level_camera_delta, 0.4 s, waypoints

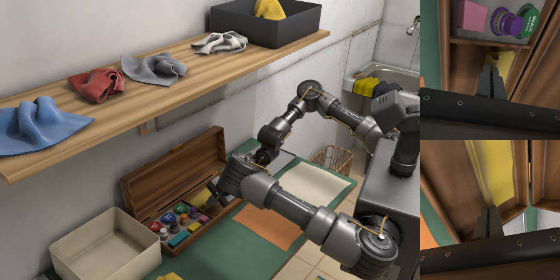R 139 1009 1359, -41 84 36, -63 -55 55, 3. L 2 1009 1201, -41 84 36, -63 -54 55, 2. Base. Camera 1060, 0 52 86, 100 0 0

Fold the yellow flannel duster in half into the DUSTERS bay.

R512518489500500500499 L510518490500500500499 B500500500
